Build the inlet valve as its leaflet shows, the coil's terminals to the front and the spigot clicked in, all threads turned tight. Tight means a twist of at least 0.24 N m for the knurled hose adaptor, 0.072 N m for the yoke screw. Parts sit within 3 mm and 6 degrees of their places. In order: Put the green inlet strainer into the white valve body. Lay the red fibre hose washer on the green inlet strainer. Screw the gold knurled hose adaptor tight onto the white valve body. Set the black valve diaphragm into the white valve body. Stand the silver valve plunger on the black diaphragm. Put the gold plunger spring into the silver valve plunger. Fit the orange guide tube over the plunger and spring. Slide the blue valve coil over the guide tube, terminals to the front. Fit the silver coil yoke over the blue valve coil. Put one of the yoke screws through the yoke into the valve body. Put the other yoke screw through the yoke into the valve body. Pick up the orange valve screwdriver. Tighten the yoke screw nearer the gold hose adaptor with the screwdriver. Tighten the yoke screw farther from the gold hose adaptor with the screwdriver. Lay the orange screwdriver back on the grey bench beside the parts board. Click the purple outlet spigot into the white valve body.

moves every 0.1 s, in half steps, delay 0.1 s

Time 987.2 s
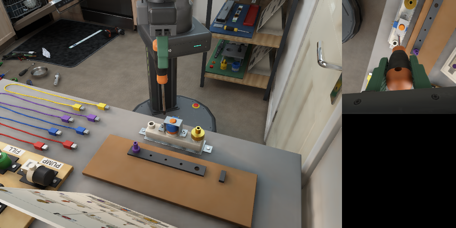C542 R493574369499600500516500401032e506480452

R498534503499456502500
R501518503500432500500
R501506503500406500500
R501498503498394499500
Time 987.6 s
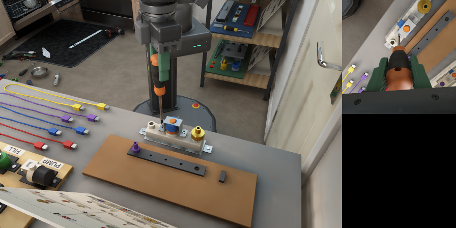C542 R493581369499600500557500418032e506481451

R501496503500390500500
R502496501500390500500
R502498501500390500500
R501498503500390500500
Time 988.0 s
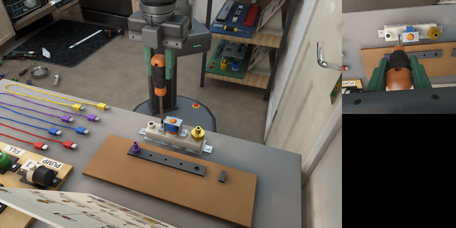C542 R493581369500600499599500486032e506481451

R501498503500390500500
R501498503500390500500
R501498503500390500500
R501498503500390500500
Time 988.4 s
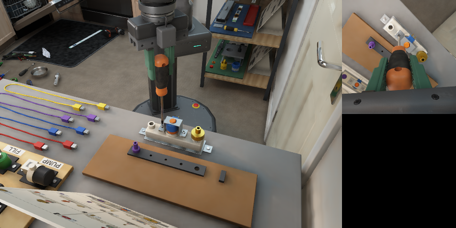C542 R493581369501600500577500564032e506481451

R501498503500390500500
R501498503500390500500
R501498503498390499500
R501498503498390499500
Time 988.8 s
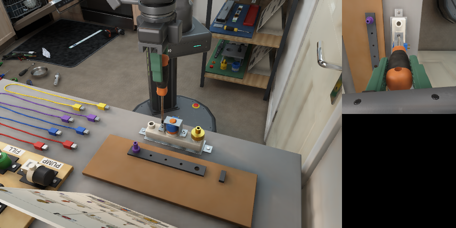C542 R493581369501600501505499600032e506481451

R499498502499390502500
R499498502499390502500
R501498503500390500500
R501498503500390500500
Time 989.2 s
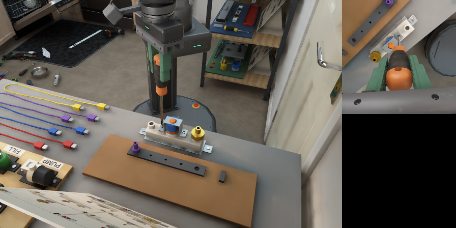C542 R493581369500600501430500571032e506481451

R501498503500398500500
R501498503500436500500
hold
R501498503500496500500
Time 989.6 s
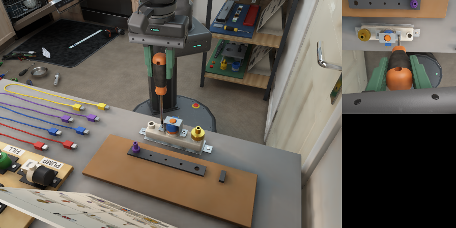C542 R493581369500600501402500520032e506481451

hold
hold
R501502503
R501508503
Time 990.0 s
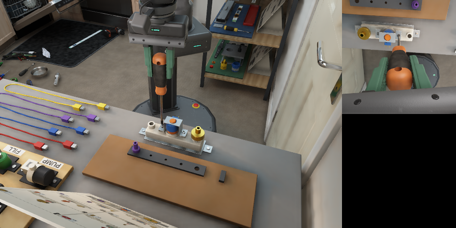C542 R493581369500600501402500519032e506481450

R501510503
R501508503500508500500
R501506503500546500500
R501506503500586500500
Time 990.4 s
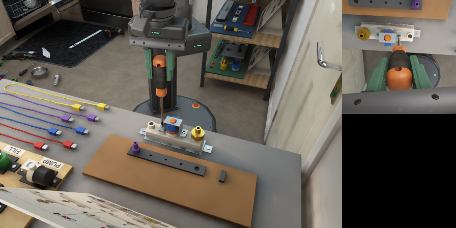C542 R493582369500600501403500526032e506481450

R501504503500606500500
R501504503500612500500
R501504503500612500500
R501504503500612500500
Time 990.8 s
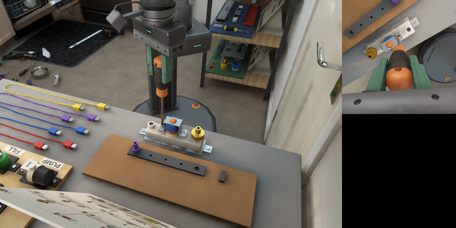C542 R493582369501600500450500586032e506481450

R501504503500612500500
R501504503500610500500
R501504503500610500500
R501504503500612500500
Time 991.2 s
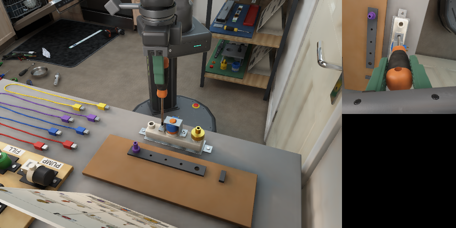C542 R493582369501600500529500596032e506481451

R499504502501612498500
R499504502501612498500
R501504503500612500500
R501504503500612500500
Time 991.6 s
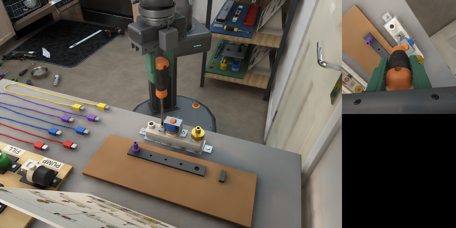C542 R493582369501600499590500543032e506481451

R501504503500610500500
R501504503500610500500
R501504503500612500500
R501504503500612500500
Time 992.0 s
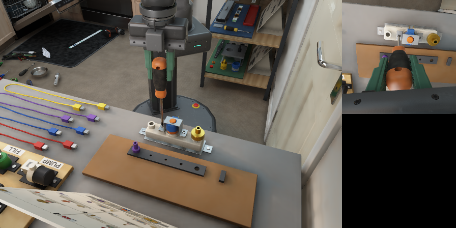C542 R493582369499600499593500463032e506481451

R501504503500612500500
R501504503500612500500
R501504503500612500500
R501504503500610500500
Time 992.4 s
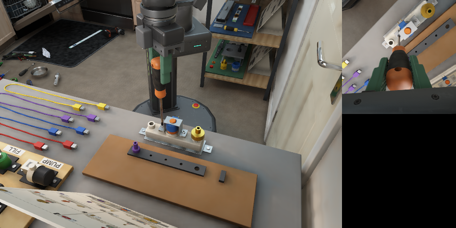C542 R493582369499600500535500406032e506481450

R501504503500610500500
R501504503500612500500
R501504503500612500500
R501504503500612500500
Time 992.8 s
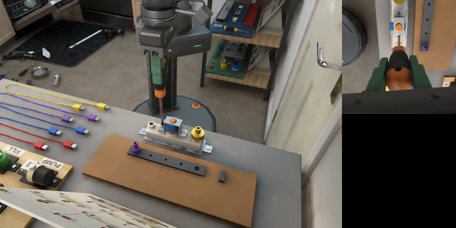C542 R493582369499600501455500411032e506481450

R501504503500612500500
R501504503500604500500
R501504503500564500500
R501504503500524500500
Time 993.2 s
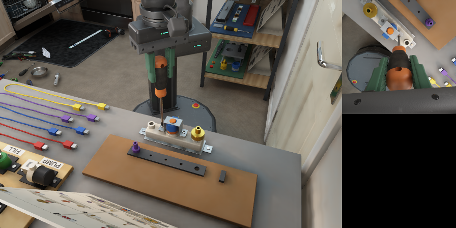C542 R493583369500600501406500467032e506482450

hold
hold
R501496503498484499500
R500490504498462499500
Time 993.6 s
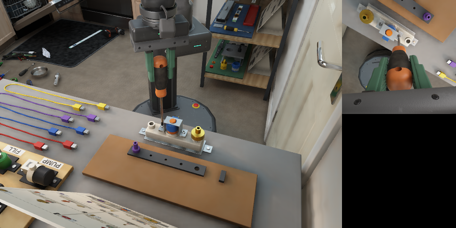C542 R493583369500600501405500470032e506482450

R501488503500432500500
R501492503500406500500
R501498503500392500500
R499498502500388500500
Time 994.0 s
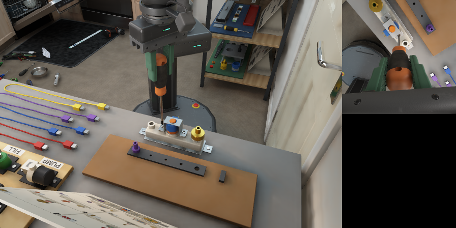C542 R493581369499600501436500423032e506481451

R500498500500390500500
R502498501500390500500
R501498503500388500500
R501496503500388500500
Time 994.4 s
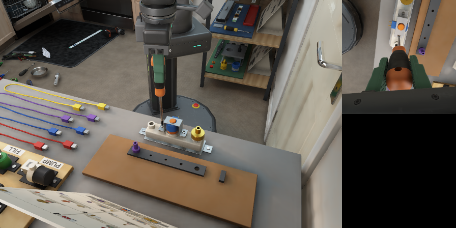C542 R493581369499600500514500401032e506481451

R501498503500390500500
R501498503500390500500
R501498503500390500500
R501498503500390500500
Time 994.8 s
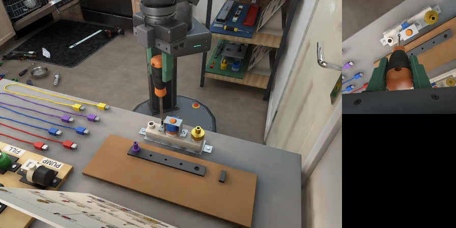C542 R493581369499600499583500444032e506481451

R501498503500388500500
R501498503500388500500
R501498503500390500500
R501498503500390500500
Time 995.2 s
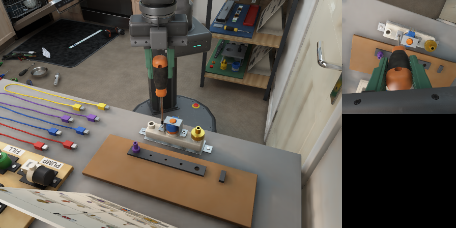C542 R493581369500600499599500514032e506481451

R501498503500388500500
R501498503500388500500
R500498500500390500500
R500498500498390499500
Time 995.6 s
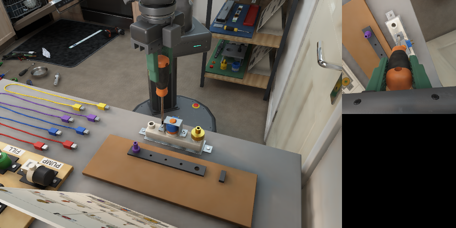C542 R493581369501600500547500588032e506481451

R501498503498388499500
R500498504500396500500
R501504503499436502500
R501512503500484500500
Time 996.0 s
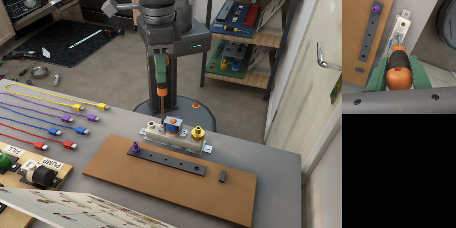C542 R493581369501600501473500596032e506481450

R501510503500542500500
R501504503500588500500
R501504503500608500500
R501504503500612500500
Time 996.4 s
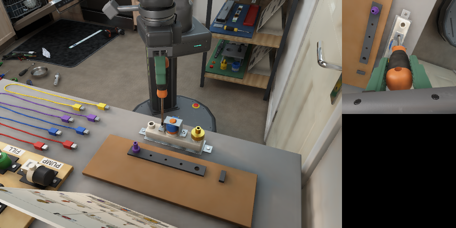C542 R493583369501600500511500599032e506481450

R501504503500614500500
R501504503500614500500
R501504503500614500500
R499506502500614500500
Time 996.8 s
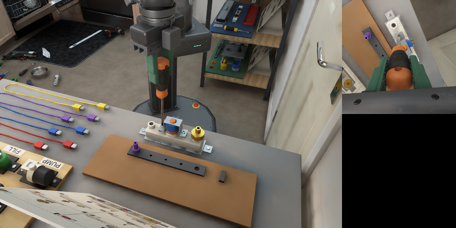C542 R493583369500600499581500558032e506481451

R499504502500612500500
R501504503500612500500
R501504503500614500500
R501504503500614500500
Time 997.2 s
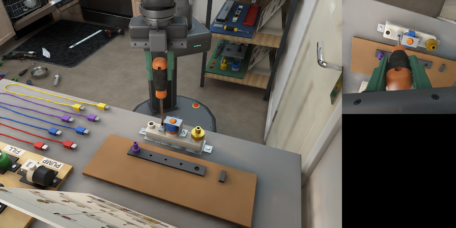C542 R493583369500600499598500479032e506481451

R501504503500612500500
R501504503500612500500
R501504503500614500500
R501504503500614500500
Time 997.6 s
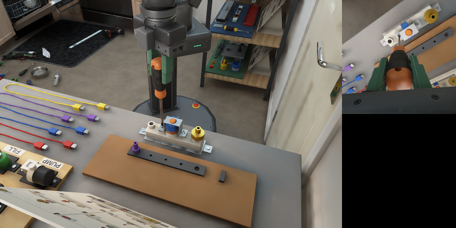C542 R493583369499600500550500413032e506481450

R501504503498614499500
R501504503498612499500
R501504503500612500500
R501504503500614500500
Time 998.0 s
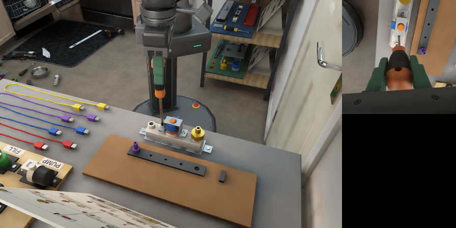C542 R493583369499600500469500405032e506482450

R501504503500614500500
R501504503498606499500
R501504503500566500500
R501504503500524500500
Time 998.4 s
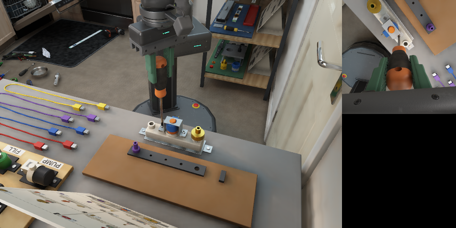C542 R493583369500600501411500454032e506482450

R501504503500506500500
hold
hold
R501496503500484500500
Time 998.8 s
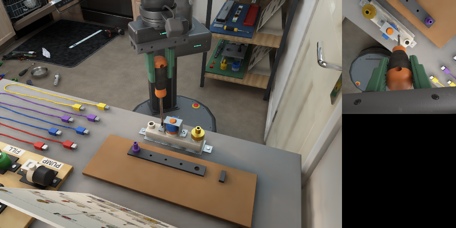C542 R493583369500600501409500458032e506482450

R501490503500464500500
R501490503500432500500
R501494503498404499500
R501496503498392499500
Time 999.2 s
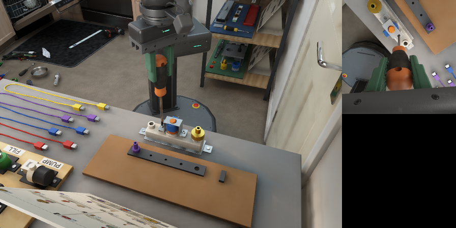C542 R493582369499600501432500427032e506481451

R501496503500390500500
R501498503500390500500
R502498501500390500500
R501498503500390500500
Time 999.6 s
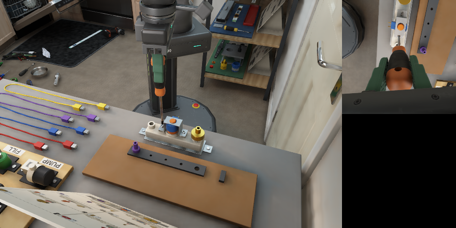C542 R493581369499600500497500400032e506481451

R501498503500388500500
R501498503500388500500
R499498502500390500500
R501498503500390500500
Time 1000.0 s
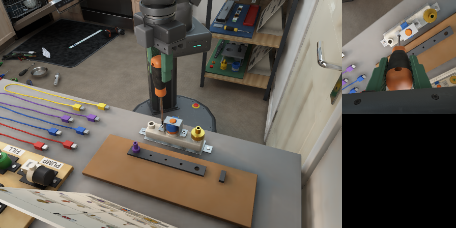C542 R493582369500600500579500439032e506481451

R502498501498388499500
R502498501498388499500
R501498503500390500500
R501498503499390502500
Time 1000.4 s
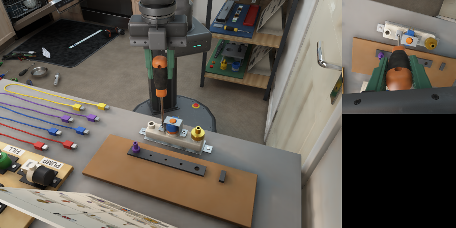C542 R493582369501600499598499518032e506481451

R501498503499388502500
R501496503500388500500
R501496503500390500500
R499498502500390500500
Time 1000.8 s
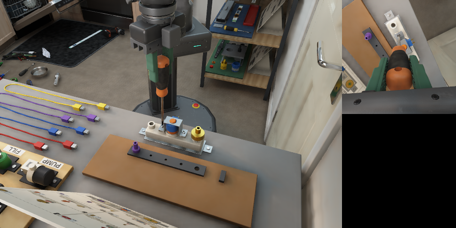C542 R493581369501600500553500585032e506481451

R501498503500388500500
R501498503498388499500
R500500504498396499500
R500506504500436500500
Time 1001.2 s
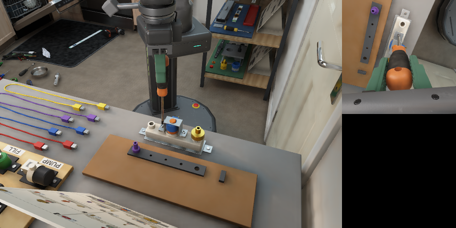C542 R493581369501600500473500596032e506481451

R501512503500486500500
R502510501500542500500
R501504503500588500500
R501504503500608500500
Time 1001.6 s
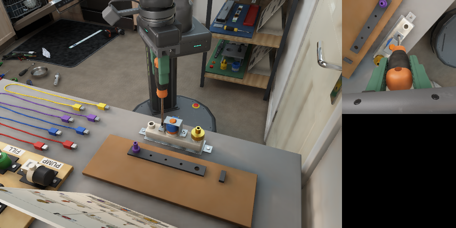C542 R493583369501600500477500597032e506481450

R501504503500612500500
R501504503500614500500
R501504503500614500500
R499504502501612498500
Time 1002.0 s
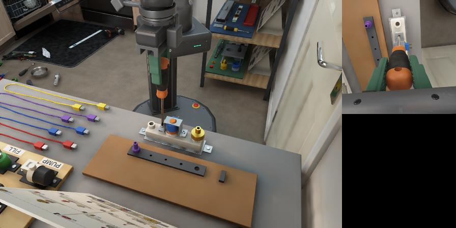C542 R493583369501600499556500583032e506481451

R499504502501612498500
R501504503500614500500
R501504503500614500500
R501504503500614500500
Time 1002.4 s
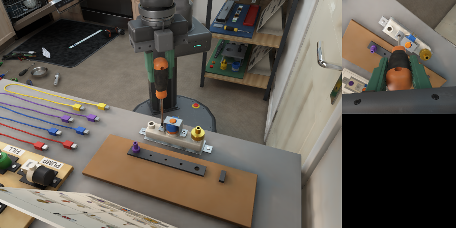C542 R493583369500600499599500514032e506481451

R501504503501614498500
R501504503500612500500
R501504503500612500500
R501504503500614500500
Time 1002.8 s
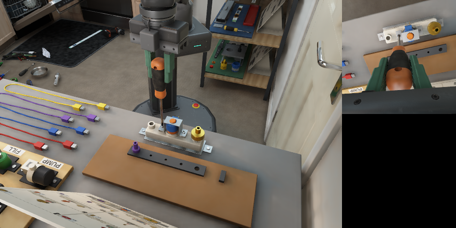C542 R493583369499600499583500444032e506481451

R501504503500614500500
R501504503500612500500
R501504503500612500500
R501504503500614500500
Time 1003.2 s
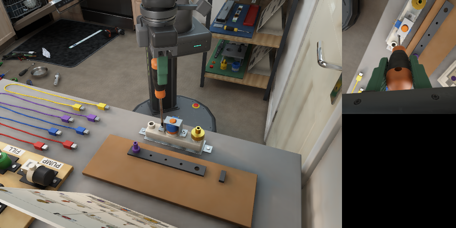C542 R493583369499600500504500400032e506481450

R501504503500614500500
R501504503498612499500
R501504503498604499500
R501504503500568500500
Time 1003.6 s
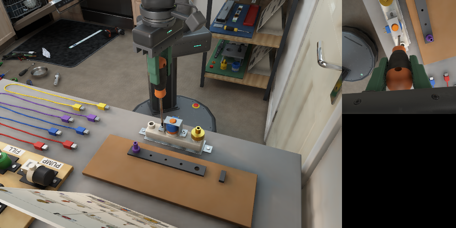C542 R493583369499600501429500430032e506482450

hold
hold
hold
R501496503500486500500
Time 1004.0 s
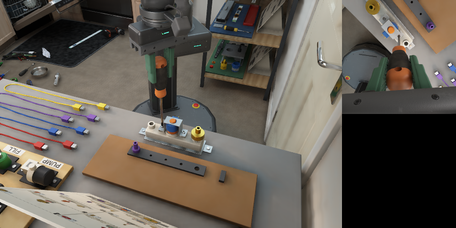C542 R493583369499600501417500445032e506482450

R501490503500464500500
R501490503500432500500
R501492503500404500500
R501496503500392500500
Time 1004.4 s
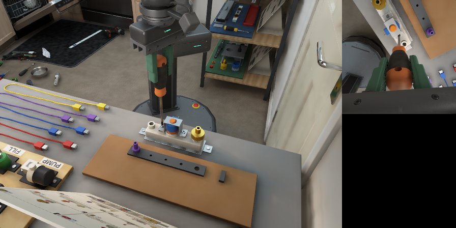C542 R493582369499600501443500418032e506481451

R502498501500390500500
R502498501498390499500
R501498503498390499500
R499498502500388500500
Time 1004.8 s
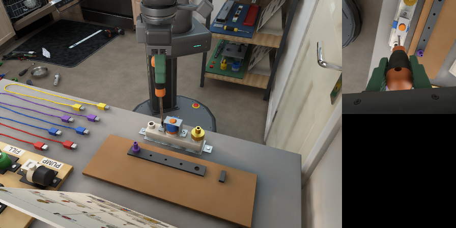C542 R493582369499600499522500402032e506481451

R499498502500388500500
R501498503500390500500
R501498503500390500500
R501498503500388500500
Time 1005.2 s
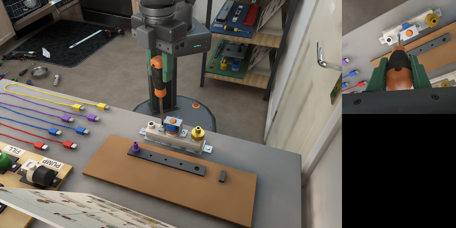C542 R493582369500600499587500451032e506481451

R501498503500388500500
R501496503499390502500
R501498503499390502500
R501498503500388500500
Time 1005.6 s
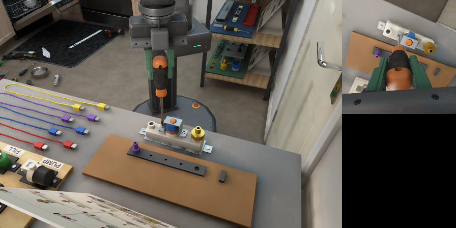C542 R493582369500600499595500531032e506481451

R501498503500388500500
R501498503500390500500
R501498503500390500500
R502498501498390499500
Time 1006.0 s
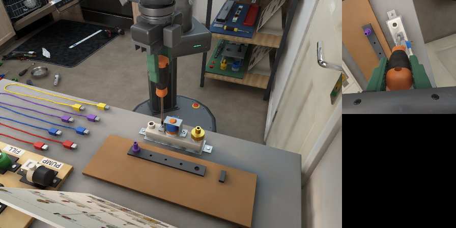C542 R493582369501600500540500592032e506481451

R501498503498388499500
R501498503500388500500
R501498503500396500500
R501506503500436500500
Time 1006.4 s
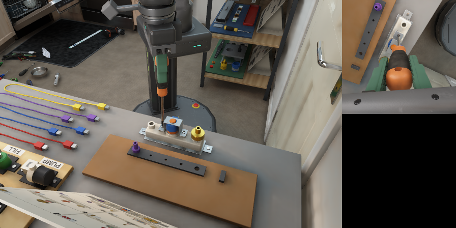C542 R493582369501600501459500591032e506481450

R501512503500486500500
R499510502500542500500
R501504503500588500500
R501504503500608500500
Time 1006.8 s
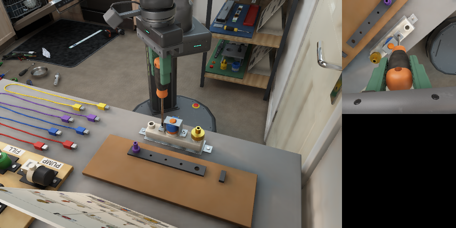C542 R493583369501600501455500589032e506482450

R501504503500612500500
R501504503500614500500
R501504503500614500500
R501504503500614500500
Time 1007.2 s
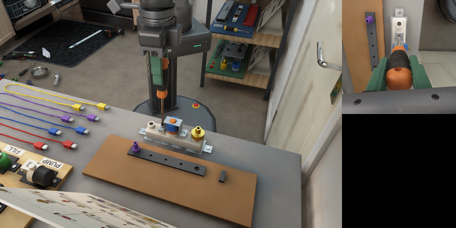C542 R493583369501600499544500590032e506481450

R499504502500612500500
R499504502501612498500
R501504503500614500500
R501504503500614500500
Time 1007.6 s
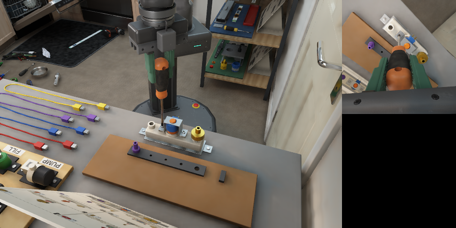C542 R493583369501600499596500528032e506481451

R501504503500614500500
R501504503501614498500
R501504503500612500500
R501504503500612500500
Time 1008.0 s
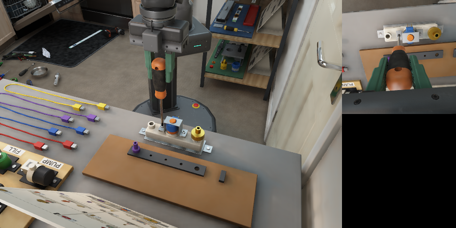C542 R493583369499600499585500447032e506481450

R501504503500614500500
R501504503500614500500
R501504503500612500500
R501504503498612499500
